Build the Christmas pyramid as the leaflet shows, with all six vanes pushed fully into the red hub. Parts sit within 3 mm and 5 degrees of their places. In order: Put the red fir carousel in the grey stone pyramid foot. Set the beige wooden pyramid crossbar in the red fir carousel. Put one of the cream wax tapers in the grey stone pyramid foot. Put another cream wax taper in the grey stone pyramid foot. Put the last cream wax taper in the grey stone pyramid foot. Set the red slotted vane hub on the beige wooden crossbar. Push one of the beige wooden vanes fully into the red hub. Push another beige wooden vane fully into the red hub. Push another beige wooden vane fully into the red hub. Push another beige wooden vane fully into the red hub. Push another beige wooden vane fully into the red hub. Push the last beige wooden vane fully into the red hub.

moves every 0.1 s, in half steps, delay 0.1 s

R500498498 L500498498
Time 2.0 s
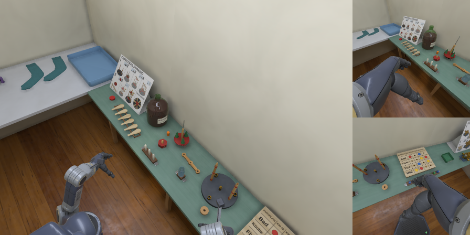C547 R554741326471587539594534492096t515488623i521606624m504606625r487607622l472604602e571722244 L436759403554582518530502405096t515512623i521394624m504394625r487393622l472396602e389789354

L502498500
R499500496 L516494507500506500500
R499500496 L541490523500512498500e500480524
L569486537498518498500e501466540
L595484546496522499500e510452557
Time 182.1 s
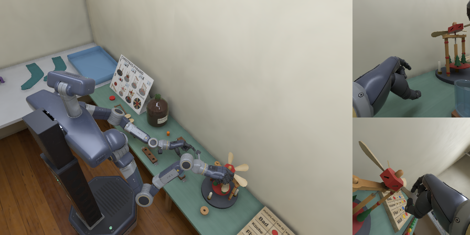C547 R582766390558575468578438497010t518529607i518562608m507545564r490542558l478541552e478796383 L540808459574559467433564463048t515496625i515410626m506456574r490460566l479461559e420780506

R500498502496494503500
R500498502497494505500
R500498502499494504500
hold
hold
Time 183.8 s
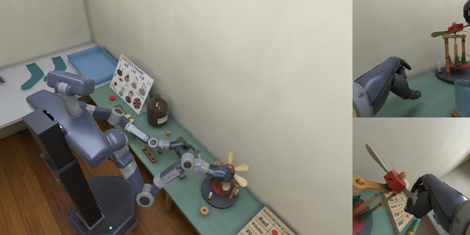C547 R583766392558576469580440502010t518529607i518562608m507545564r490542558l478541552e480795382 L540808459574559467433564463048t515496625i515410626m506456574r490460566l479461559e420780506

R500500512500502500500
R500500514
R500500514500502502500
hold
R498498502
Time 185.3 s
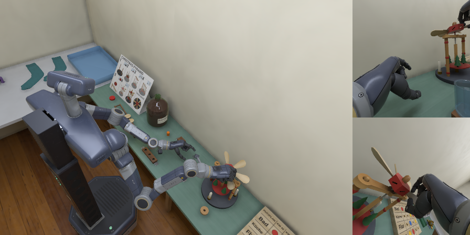C547 R588767395563577488576442528009t517529606i518562608m507545564r490542558l478541552e478791375 L540808459574559467433564463048t515496625i515410626m506456574r490460566l479461559e420780506

R512496500502462500500e510492500
R511496502502462498500e513484494
R511498504500464498500
R511498504500464500500
R511496506500462500500
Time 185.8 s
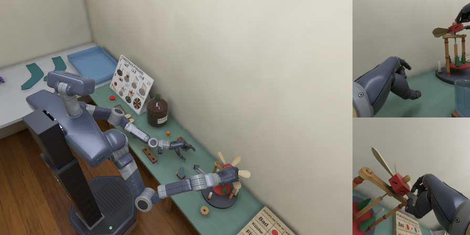C547 R593767396563577511562441552009t517529606i518562608m507545564r490542558l478541552e482786373 L540808459574559467433564463048t515496625i515410626m506456574r490460566l479461559e420780506

R509496506502464500500
R509496506502466500500
R505498507500474498500
R501496504500486498500
R498496502500494500500
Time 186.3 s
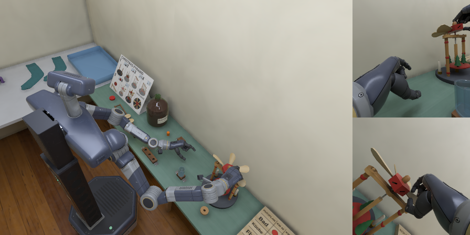C547 R595767399559576527546441566009t517529606i518562608m507545564r490542558l478541552e488779373 L540808459574559467433564463048t515496625i515410626m506456574r490460566l479461559e420780506

hold
hold
Rt499501499i501496498 L488482510500498500500
Rt500501500i500499500 L478462522498496500500
Rt500499500i500501500 L466442536498494502500e481490554
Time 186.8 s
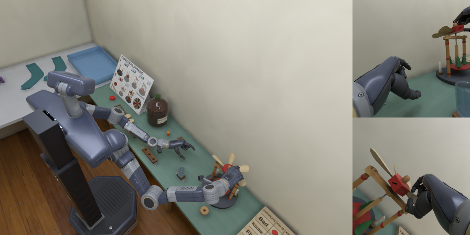C547 R595767399558576528546441567009t517529607i518562608m507545564r490542558l478541552e489778373 L538804461574559468433563461048t515496625i515410626m506456574r490460566l479461559e418780510

Rt500497500i500502500 L457426546500492502500e479478565
Rt500496500i500504500 L454420551501490504500e479472565
R496496499t499495502i499505500 L454418549499490504500e480468560
R486484492t499490501i498511499m500499504r500500502l500498502 L452418549499492504500e480464558
R476466490t500492500m500499507l500498503 L452418549499492504500e479460554
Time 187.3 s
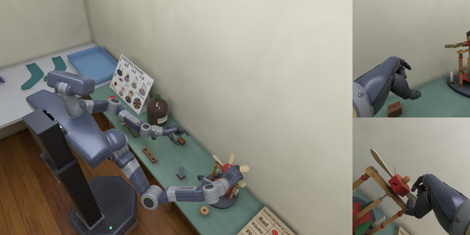C547 R594765398558576528546441566019t516523608i517568608m507545565r490542558l478541553e488778372 L526783475575561474435561455048t515496625i515410626m506456574r490460566l479461559e411773528

R473442495500498500500t500496499i499507500m500499507r500498506l500499502 L452418549501490504500e480454550
R471428507498496500500t500500499m500500506l500500502 L452418551501490504500e480454546
R451448535494492503500r500499505 L454418551498490502500e477454543
R429478559493486505500l500500502 L454418553498490502500e475454541
R421494571493484505500 L451422555499490504500e472452539
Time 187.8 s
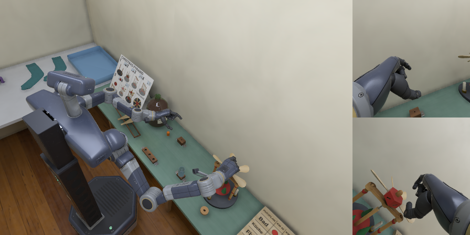C547 R583753405555578529542444571026t516519607i516575608m507544574r490540565l478540556e487775369 L514761489575563480437558448048t515496625i515410626m506456574r490460566l479461559e404761540

R419498571491482506500l500500502 L447428556499490504500e470454536
R419498571491482506500 L444436561499488504500e460458537
R419500573491482506500l501500502e500522520 L438444566499488504500e453464535
R419498571493482505500r500500501e504520522 L435454568499486506500e447470534
R419498573493482505500e502510512 L434464573499486506500e440476531
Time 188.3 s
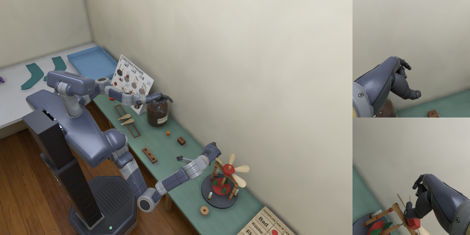C547 R561753425547583530532452582026t516519607i516575608m507544574r490540566l479539559e485781371 L498745507574567488441555441048t515496625i515410626m506456574r490460566l479461559e392751551

R419498571491484506500e505502505 L432474573499486504500e434484528
R419498571491484506500e509498506 L430484575499486504500e427492525
R419498571491482506500e514494508 L430492575499486506500e425496521
R419498571491482506500e518490509 L430496577499486506500e422500516
R421498571493482505500e522486510 L430498577499484506500e419502510
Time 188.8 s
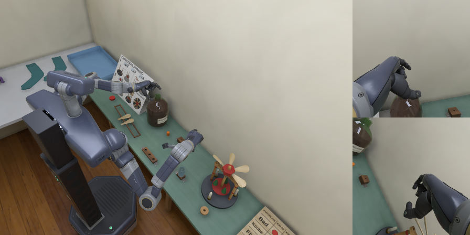C547 R539753444538588529521461590026t516519607i516575608m507544574r490540566l479540559e487780373 L479741528571570497447551432048t515496625i515410626m506456574r490460566l479461559e371749557

R421498571493484505500 L430498575499484506500e422502506
R419498571491484506500 L430498575499486506500e421504500
R419498571491482506500 L430498577499486504500e420506494
R419498571493482505500 L430498577499486504500e423504489
R421498571493484505500 L430498577499486506500e425502487
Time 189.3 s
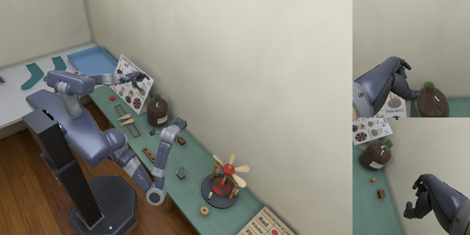C547 R517753464529592527508470595026t516519607i516575608m507544574r490540566l479540559e496773378 L460741550567574506455548425048t515496625i515410626m506456574r490460566l479461559e349750557

R421498571491484506500 L430500575499484506500e428504484
R421498571491484506500 L430498575499484504500e431504480
R419498571493482505500 L432498577499486506500e442504480
R419500571493482505500 L430498577499486506500e443504477
R421504571493484505500 L430498575499486504500e451504476
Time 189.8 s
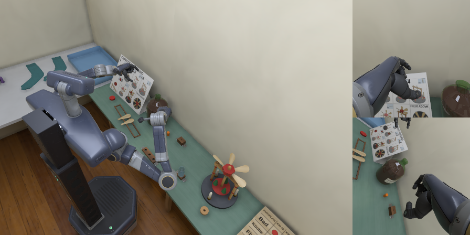C547 R494753484521595522494478597026t516519607i516575608m507544574r490540566l479540559e510761394 L441741572562577514463544418048t515496625i515410626m506456574r490460566l479461559e330751551

R423508570493484505500 L430498575499484506500e453500478
R423516568493484505500 L432500575499484506500e464498480
R424524566493484505500 L434498575499486504500e470498481
R426534566493484505500 L434498573499486504500e473498482
R428542563493486505500 L439498568499486506500e482496489
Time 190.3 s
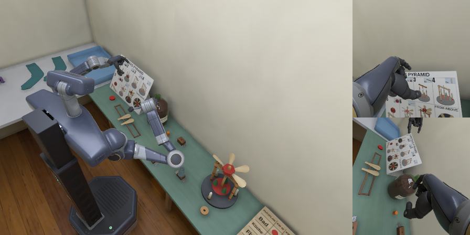C547 R473759504513598517480486597026t516519607i516575608m507544574r490540566l479540559e514753418 L422741593555581521473541413048t515496625i515410626m506456574r490460566l479461559e320751545

R431550561494486503500 L456498548499490504500e486496492
R435556558494486503500 L472498527500494502500
R438562553495486505500 L486498511
R440566553495486505500 L496498501
R442568553495488505500
